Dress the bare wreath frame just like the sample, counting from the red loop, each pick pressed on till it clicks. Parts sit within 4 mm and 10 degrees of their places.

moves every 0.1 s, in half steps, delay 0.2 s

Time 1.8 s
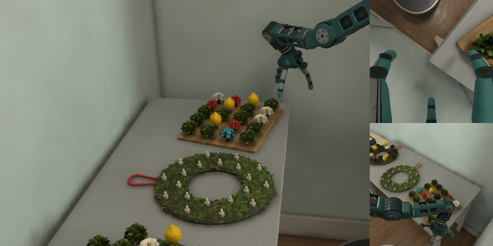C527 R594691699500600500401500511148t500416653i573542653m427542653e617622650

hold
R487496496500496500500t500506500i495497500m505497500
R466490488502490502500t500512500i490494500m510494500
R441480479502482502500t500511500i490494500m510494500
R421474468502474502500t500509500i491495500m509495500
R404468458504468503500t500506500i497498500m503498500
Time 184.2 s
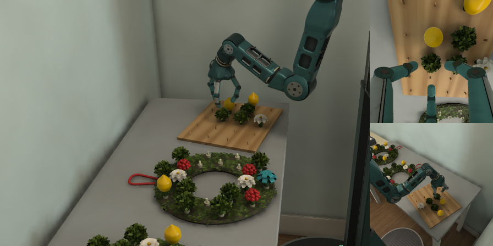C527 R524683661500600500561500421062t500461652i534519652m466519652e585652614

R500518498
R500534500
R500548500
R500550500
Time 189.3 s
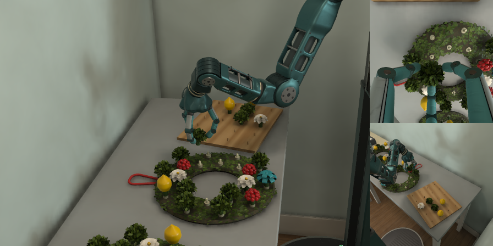C527 R499675580500600500556500417051t500466652i529517652m471517652e564645589

R502542500
R504556499
R502558500500502500500
R502550502
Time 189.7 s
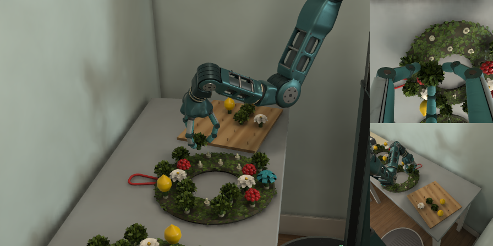C527 R499681580500600500556500417051t500466652i529517652m471517652e566646589

R500536502500500500500
R498524500
R500520500
R500512500
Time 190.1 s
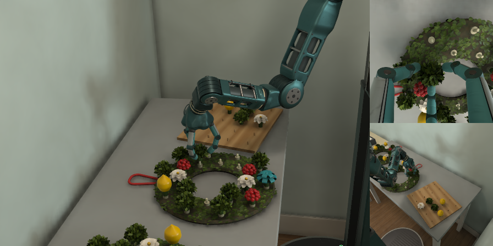C527 R499690580500600500555500417051t500466652i529517652m471517652e568647590

hold
hold
hold
R500508500
R500518500
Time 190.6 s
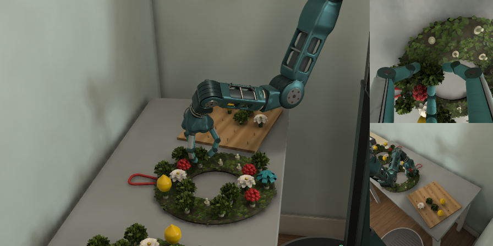C527 R499692580500600500556500417051t500466652i529517652m471517652e569647591

R500520500
R502518500
R500518500
hold
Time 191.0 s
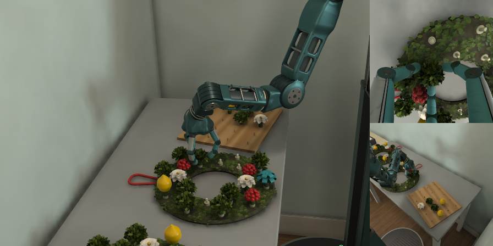C527 R499694580499600500556500417051t500466651i529517651m471517651e569647591

R500512500
R500504500
R500500500
R500496500
hold
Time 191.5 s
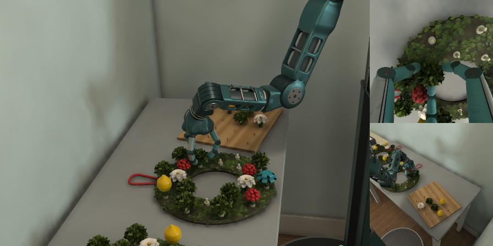C527 R499694580500600500556500417051t500466651i529517651m471517651e569647591

R500496502
hold
hold
R500498500t500513496i484490494m516490494
R500500500t500499500i499500500m501500500
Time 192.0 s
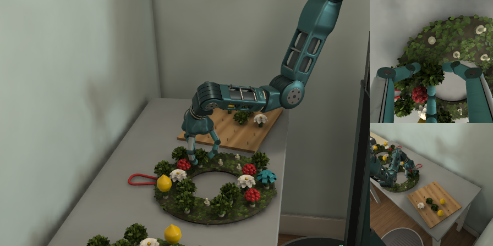C527 R499694580500600500556500417051t500466651i529517652m471517652e569647591

Ri501500500m499500500
R500498500t500499500i501501500m499501500
R500484500t500499500i501501500m499501500
R502468502t500499500
R507452511
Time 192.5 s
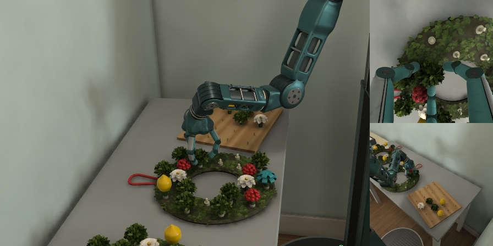C527 R499693580500600500556500417056t500464652i531518652m469518652e569647591

R516448528t500499500i502501500m498501500
R529460555500498500500t500498500
R544476577i502501500m498501500
R552488590500498500500
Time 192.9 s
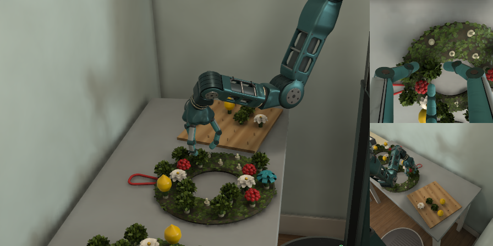C527 R501684584500600500556500417059t500463652i532519652m468519652e571648593

R552496592
R550500592502498500500
R552502592502496498500
R552502592
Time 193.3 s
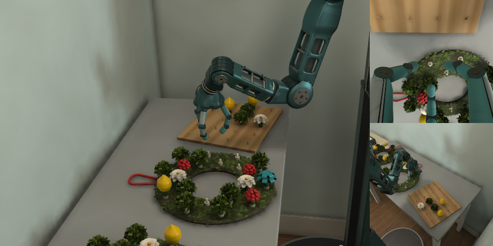C527 R511681600499600499557500418061t500461652i534519652m466519652e579652599

R552500592500498500500
R550500592500498500500
R550500592502498500500
R552502592502498500500
